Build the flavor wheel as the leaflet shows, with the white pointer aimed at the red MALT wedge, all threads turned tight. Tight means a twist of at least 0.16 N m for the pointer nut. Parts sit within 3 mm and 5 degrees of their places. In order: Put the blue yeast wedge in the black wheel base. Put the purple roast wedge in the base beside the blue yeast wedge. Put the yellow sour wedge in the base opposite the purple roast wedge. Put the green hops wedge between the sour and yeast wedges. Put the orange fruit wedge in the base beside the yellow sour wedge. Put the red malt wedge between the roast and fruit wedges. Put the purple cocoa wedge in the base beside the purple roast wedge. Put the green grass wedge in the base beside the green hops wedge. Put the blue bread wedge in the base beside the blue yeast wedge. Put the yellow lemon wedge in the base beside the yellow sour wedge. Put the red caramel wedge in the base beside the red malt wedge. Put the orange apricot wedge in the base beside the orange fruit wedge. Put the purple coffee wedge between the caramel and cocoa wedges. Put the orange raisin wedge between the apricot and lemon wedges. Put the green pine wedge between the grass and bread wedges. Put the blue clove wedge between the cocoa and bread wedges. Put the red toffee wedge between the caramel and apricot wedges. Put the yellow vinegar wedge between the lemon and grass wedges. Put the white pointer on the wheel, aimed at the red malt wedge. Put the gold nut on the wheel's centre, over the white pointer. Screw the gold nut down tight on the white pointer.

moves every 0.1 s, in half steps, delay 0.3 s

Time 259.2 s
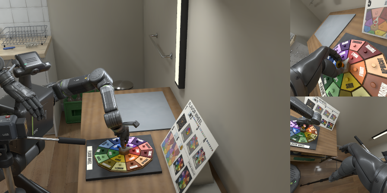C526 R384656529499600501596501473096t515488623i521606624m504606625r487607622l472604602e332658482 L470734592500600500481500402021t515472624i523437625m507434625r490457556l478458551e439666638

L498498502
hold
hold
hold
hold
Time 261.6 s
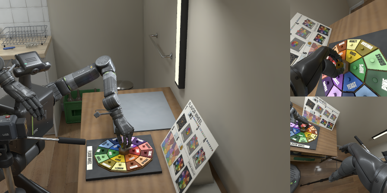C526 R384656529499600501596501473096t515488623i521606624m504606625r487607622l472604602e332658482 L468736592500600501440500580021t516473625i524438625m506436625r490457556l478458551e439665686

L502498500498588502500t497487496m500503498
L502498500500600502500
L502498500500608502500
L502498498500614502500e524530401
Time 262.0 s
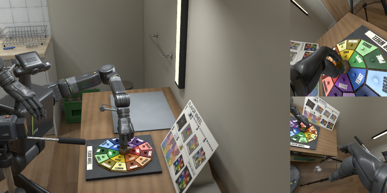C526 R384656529499600501596501473096t515488623i521606624m504606625r487607622l472604602e332658482 L468736592501600500489500599022t518473625i524438625m506436625r490457556l478458551e443681690

L500498498500618502500
L500496498500620502500t495488497i499505499
L500496498500610504500t497494498i500503499m500503499e503500374
L498496498500590504500t500499500i500501500m500501500
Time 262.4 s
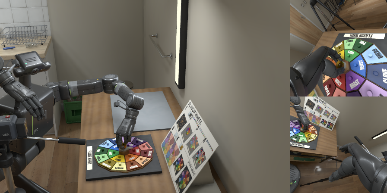C526 R384656529499600501596501473096t515488623i521606624m504606625r487607622l472604602e332658482 L469736593501600500556499583021t518472624i524436625m506435624r490457556l478458551e447690677

L498496498500558502500t500502500i499500500m500499500
L496496498502530500500i499499500
Lt499502500i500499500m500498500
Lt500502500i500498499m500497500
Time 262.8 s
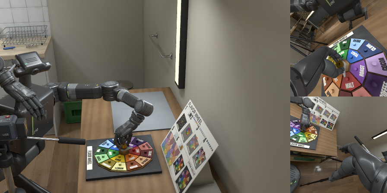C526 R384656529499600501596501473096t515488623i521606624m504606625r487607622l472604602e332658482 L469736593500600499597500526023t518472624i525435626m506435625r490457556l478458551e448691656

L498498504500500502500t499507500i500492499m500493500r500501502l500501501
Lt498506500r500502506l501502505
L498498502t498503500i500495500r500501504l500501504
Lr500503504l500501503
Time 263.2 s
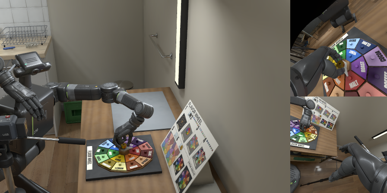C526 R384656529499600501596501473096t515488623i521606624m504606625r487607622l472604602e332658482 L469736592500600500599500513028t518475624i524433626m506432625r490457556l478458551e448691652

Lt499500500r500502504l500500502
L498498504m500499501
Lr500500502l501500502
Lr500500502
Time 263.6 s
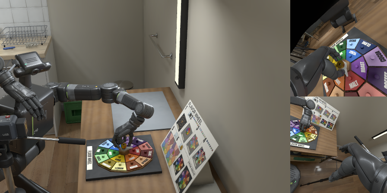C526 R384656529499600501596501473096t515488623i521606624m504606625r487607622l472604602e332658482 L469736592500600500599501513039t516481624i524426625m506427625r490459561l478460555e447691651

L498498504l500500502
Lr500499501l500500502
hold
hold
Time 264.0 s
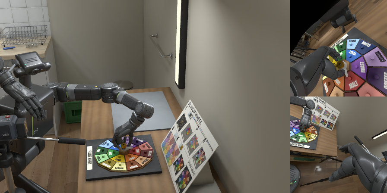C526 R384656529499600501596501473096t515488623i521606624m504606625r487607622l472604602e332658482 L469736593499600500599501513040t515481624i524426625m506426626r490461565l479460558e447691652

L498498502500492498500
L500496502500480498500
L500496504500464498500
L500498504500450500500e503498552
L498498504500424500500
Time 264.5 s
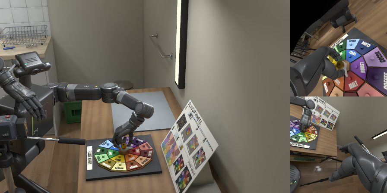C526 R384656529499600501596501473096t515488623i521606624m504606625r487607622l472604602e332658482 L469736593500600500599500514040t515481624i524426625m506426626r490460566l478460559e448691652

L498498502500402500500e496496604
L498496502498388500500
L498498502498384500500e480482610
L498496502498384498500
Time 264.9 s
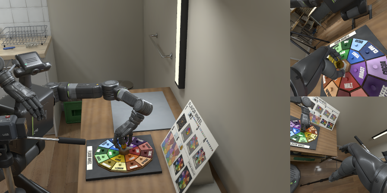C526 R384656529499600501596501473096t515488623i521606624m504606625r487607622l472604602e332658482 L469736593501600501589499546040t515481624i524426625m506426626r490460566l478460559e448691663

L498496502498388498500e474446575
L498498500496398498500
L500498502496410500500e477430531
L498498502496418500500
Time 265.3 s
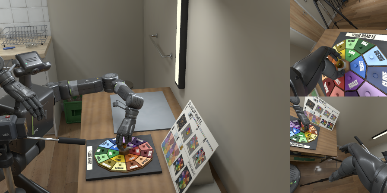C526 R384656529499600501596501473096t515488623i521606624m504606625r487607622l472604602e332658482 L469736593500600502523498597040t515481624i524426625m506426626r490460566l478460559e444685687

L498496502498422500500
L496496500500424500500e498472488
Re502500500 L498496500500420500500e510508482
L500498500500410500500e517524470
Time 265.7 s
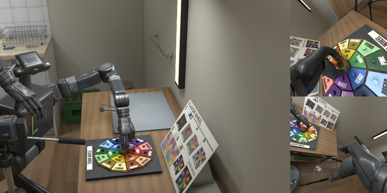C526 R384656529499600501596501473096t515488623i521606624m504606625r487607622l472604602e332658482 L469736593500600500469500595040t515481624i524426625m506426626r490460566l478460559e441675690

L502496500500398498500
L500498500500388498500e516482420
L498498500500384498500
L500498502500382500500e510482390
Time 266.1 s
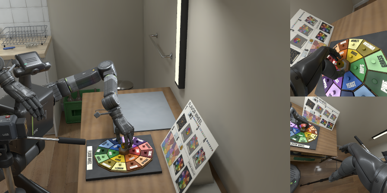C526 R384656529499600501596501473096t515488623i521606624m504606625r487607622l472604602e332658482 L469736593500600500425500566040t515481624i524426625m506426626r490460566l478460559e442673687

L498498502500384500500t500498500i500501500m500502500e502478386
L500498502502384500500t500495500i500504500m500505500
L498496502502384500500i500504500m500505500
L496500502502400502500t499496500i500504500m500506500e496514418
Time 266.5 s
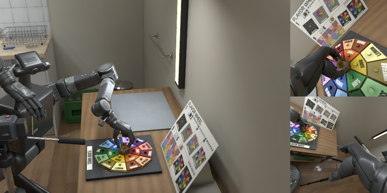C526 R384656529499600501596501473096t515488623i521606624m504606625r487607622l472604602e332658482 L469736593500600499400500495040t515481624i524426625m506426626r490460566l478460559e444671670

L496498502500422502500t499496500i500504500m500506500e493504438
L498498502500454500500t500496500i500504500m500506500e491492462
L498496504t500496500i500504500m500506500
Lt501501500i500504500m500500499e494486492
